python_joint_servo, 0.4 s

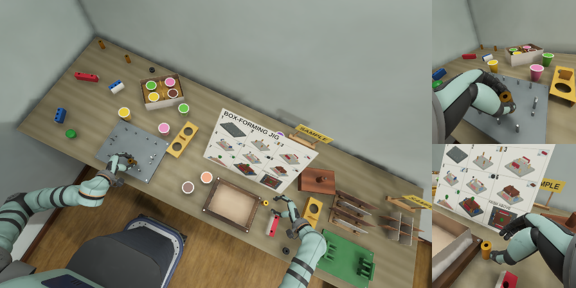R joints 33 58 -13 55 128 -73 0, 553 -441 65, -6 61 -79, 100 10 0, 34, tips 13 16 104, 18 62 105, 3 63 105. L joints 21 37 -35 134 30 -110 146, 454 163 100, 46 -42 -78, -68 -73 -1, 14, tips 13 -25 104, 17 -51 104, 3 -52 105. Torso joints 234. Base. Camera 381 -138 964, 32 3 -95, 42 -90 11
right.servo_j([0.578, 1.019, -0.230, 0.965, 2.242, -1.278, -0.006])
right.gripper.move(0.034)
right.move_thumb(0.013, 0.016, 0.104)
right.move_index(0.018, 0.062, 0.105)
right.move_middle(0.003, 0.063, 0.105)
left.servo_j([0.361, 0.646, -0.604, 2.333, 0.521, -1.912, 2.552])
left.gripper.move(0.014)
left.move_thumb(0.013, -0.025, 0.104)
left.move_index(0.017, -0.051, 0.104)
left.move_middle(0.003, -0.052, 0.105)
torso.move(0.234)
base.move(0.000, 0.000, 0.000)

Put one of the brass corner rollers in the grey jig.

right.servo_j([0.578, 1.020, -0.230, 0.966, 2.241, -1.277, -0.004])
right.move_middle(0.003, 0.064, 0.105)
left.servo_j([0.347, 0.610, -0.679, 2.331, 0.456, -1.896, 2.556])
left.gripper.move(0.000)
left.move_thumb(0.014, -0.041, 0.100)
left.move_index(0.017, -0.043, 0.102)
left.move_middle(0.004, -0.045, 0.103)
